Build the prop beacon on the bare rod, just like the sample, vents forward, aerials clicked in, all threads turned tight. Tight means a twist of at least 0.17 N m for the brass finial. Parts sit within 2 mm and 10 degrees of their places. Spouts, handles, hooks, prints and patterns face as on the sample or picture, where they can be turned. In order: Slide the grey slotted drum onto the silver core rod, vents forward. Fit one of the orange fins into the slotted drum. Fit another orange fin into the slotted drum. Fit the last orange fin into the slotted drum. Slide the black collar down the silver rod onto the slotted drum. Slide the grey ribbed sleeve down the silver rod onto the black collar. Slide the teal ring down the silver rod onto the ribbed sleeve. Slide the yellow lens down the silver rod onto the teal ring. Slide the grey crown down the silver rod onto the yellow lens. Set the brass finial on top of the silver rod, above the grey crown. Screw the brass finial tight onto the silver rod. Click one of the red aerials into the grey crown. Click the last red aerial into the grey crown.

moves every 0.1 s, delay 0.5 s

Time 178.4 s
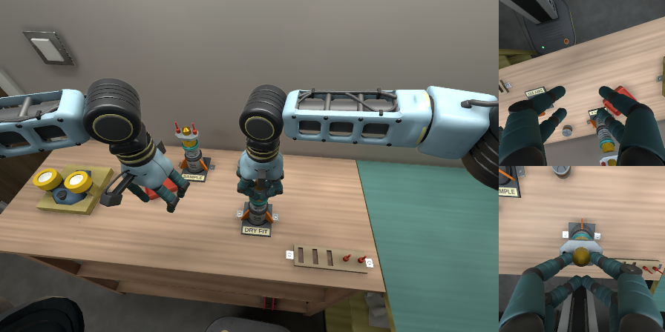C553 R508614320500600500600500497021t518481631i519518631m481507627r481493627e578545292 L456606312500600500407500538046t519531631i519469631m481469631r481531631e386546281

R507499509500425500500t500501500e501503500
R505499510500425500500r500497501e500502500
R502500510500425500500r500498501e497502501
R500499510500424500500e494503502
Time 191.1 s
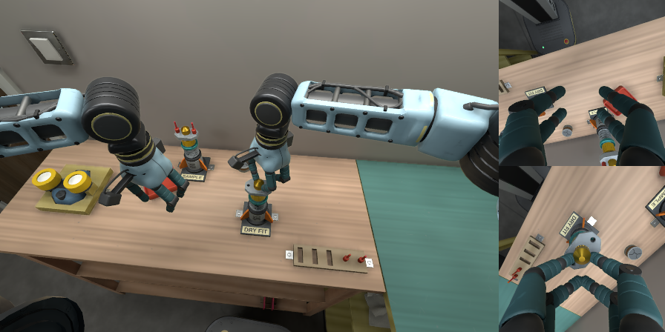C553 R512614327500600500458500591016t518484630i519517631m481504626r481495627e579548292 L456606312500600500407500538046t519531631i519469631m481469631r481531631e386546280

Ri499460474
R499499498500500500500i499460474
Ri499460474
Ri498461474
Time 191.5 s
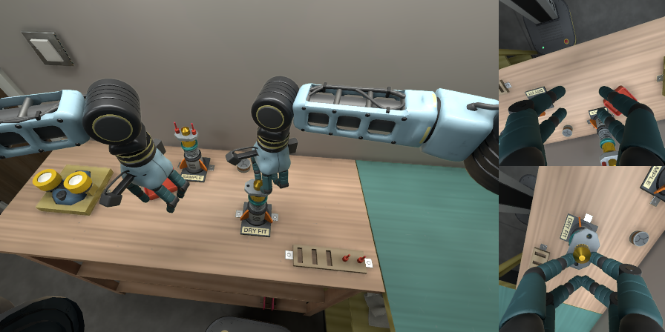C553 R513614326500600500471500596015t517485630i519516631m481504627r481495627e579547291 L456606312500600500407500538046t519531631i519469631m481469631r481531631e386546280

Rt501525487i498461474
Rt501522489i498465479m500478486r500522486
R497499498500500500500t500509496i499484494m500490495r500510495
R496499497500501501500t500499500i500501500m500501500r500499500
R495499497500500501500t500497500i500503500m500504500r500496500
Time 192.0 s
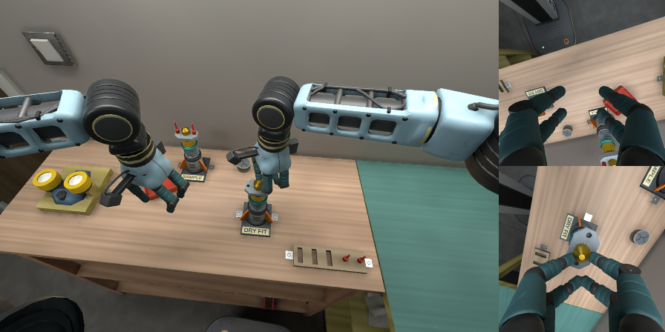C553 R513614326501600500471500596015t518485630i519516631m481504627r481494627e580547291 L456606312500600500407500538046t519531631i519469631m481469631r481531631e386546280

R496499498500497501500t500496500i500504500m500506500r500494500
R497499499500496500500t501494500i500505499m500512502r500489502
Rt501493500i500505499m500513503r500488503
Rt501497501i500503500m500511503r500490503
R502500499i500501500m500507502r500493502
Rt500501500
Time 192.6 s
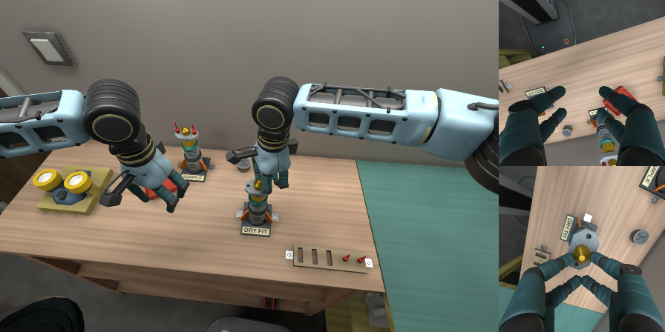C553 R512614326500600500472500596023t517481631i519520632m481508627r481491627e580547292 L456606312500600500407500538046t519531631i519469631m481469631r481531631e386547281

hold
Rt500506500i500495500m500496501r500504501
Rt500505500
Rt500505500i500495500m500496500
